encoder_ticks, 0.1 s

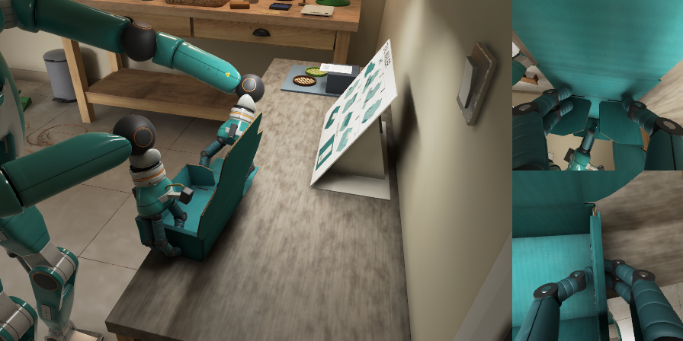R joints 70 23 -56 74 -136 91 -26, 562 -64 820, 27 -13 -95, -13 -99 10, 3, tips 0 -12 142, 12 8 144, -12 8 145. L joints 76 35 -71 27 -51 80 -8, 585 175 822, -12 -64 -76, 99 -10 -8, 70, tips 0 43 145, 12 -44 146, -12 -44 147. Torso joints 476. Base. Camera 837 -563 1383, -18 80 -57, 97 24 2
2846,2307,1412,2894,496,3087,1757,3,0,-12,142,12,8,144,-12,8,145,2916,2446,1238,2354,1464,2960,1960,70,0,43,145,12,-44,146,-12,-44,147,476,0,0,2048

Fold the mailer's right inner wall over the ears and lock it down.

2852,2299,1408,2876,503,3091,1747,0,0,5,134,12,-9,138,-12,-10,135,2910,2437,1237,2343,1457,2947,1945,66,0,45,146,12,-33,148,-12,-44,146,473,0,0,2048
